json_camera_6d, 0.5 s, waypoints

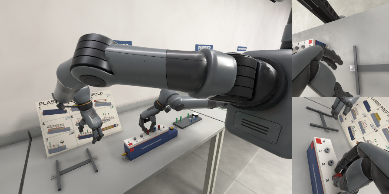R 9 174 697, 1 95 31, -99 -3 15, 8, tips 16 33 123, 24 57 124, 6 58 124, -14 43 56. L -276 183 629, -36 80 48, -85 -49 17, 72, tips 17 -2 124, 28 -91 125, 6 -91 125, -13 -41 67. Base. Camera 491, -2 -95 -30
{"right": {"position": [0.009, 0.174, 0.697], "rotation": [-0.150, 0.307, -0.940, -0.989, -0.033, 0.148], "gripper": 0.008, "thumb": [0.016, 0.033, 0.123], "index": [0.024, 0.057, 0.124], "middle": [0.006, 0.058, 0.124], "ring": [-0.014, 0.043, 0.056]}, "left": {"position": [-0.276, 0.183, 0.629], "rotation": [-0.371, 0.350, -0.860, -0.855, -0.491, 0.169], "gripper": 0.072, "thumb": [0.017, -0.002, 0.124], "index": [0.028, -0.091, 0.125], "middle": [0.006, -0.091, 0.125], "ring": [-0.013, -0.041, 0.067]}, "base": [0.000, 0.000, 0.000]}

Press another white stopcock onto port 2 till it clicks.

{"right": {"position": [0.033, 0.101, 0.696], "rotation": [-0.117, 0.327, -0.938, -0.985, -0.156, 0.069], "gripper": 0.018, "thumb": [0.016, 0.030, 0.123], "index": [0.025, 0.064, 0.124], "middle": [0.006, 0.064, 0.124], "ring": [-0.013, 0.041, 0.064]}, "left": {"position": [-0.275, 0.183, 0.629], "rotation": [-0.378, 0.345, -0.859, -0.852, -0.492, 0.177], "gripper": 0.072, "thumb": [0.017, -0.002, 0.124], "index": [0.028, -0.091, 0.125], "middle": [0.006, -0.091, 0.125], "ring": [-0.013, -0.041, 0.067]}, "base": [0.000, 0.000, 0.000]}
